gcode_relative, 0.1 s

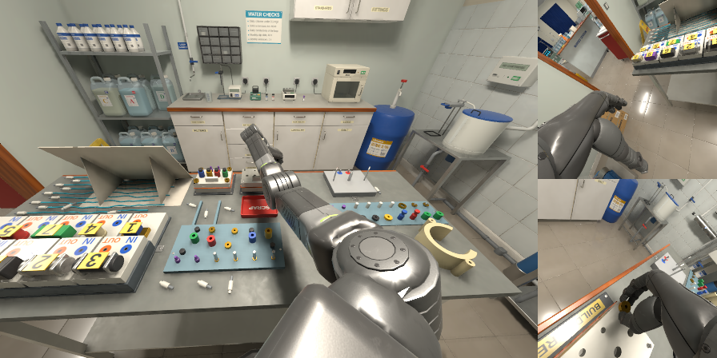R 523 -620 75, 0 0 -100, -37 -93 0, 14, tips 13 32 124, 24 61 125, 6 62 125, -10 41 57, -22 42 51. L 260 523 423, 0 0 -100, -100 0 0, 96, tips 15 12 123, 21 -106 124, 4 -106 125, -13 -107 122, -28 -104 102. Base. Head -48 38. Camera 58 -63 575, 52 -59 -62, -74 -67 2

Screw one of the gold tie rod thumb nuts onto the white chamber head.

T1 G91 G1 X-0.6 Y0.0 Z0.0 A0.0 B0.0 C7.5 S13.8
T1 M100 (thumb) -1.9 -3.7 0.6
T1 M100 (index) 0.4 2.1 0.5
T1 M100 (middle) 0.0 1.5 0.5
